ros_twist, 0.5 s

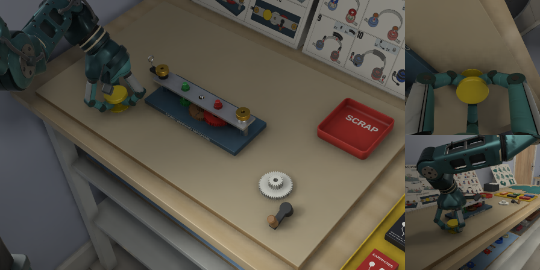R 453 -67 20, 0 -1 -100, 24 97 -1, 18, tips 0 -18 134, 15 9 136, -14 8 136. Base. Camera -441 -454 894, 67 16 -72, 13 -99 -9

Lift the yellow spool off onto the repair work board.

twist: {linear: {x: 0.000, y: 0.000, z: 0.000}, angular: {x: 0.00, y: 0.00, z: 0.00}}
gripper: {position: 0.025}
thumb: {thumb_x: 0.000, thumb_y: -0.018, thumb_z: 0.004}
index: {index_x: 0.031, index_y: 0.016, index_z: 0.015}
middle: {middle_x: -0.028, middle_y: 0.015, middle_z: 0.014}
cmd_vel: {linear: {x: 0.000, y: 0.000}, angular: {z: 0.000}}
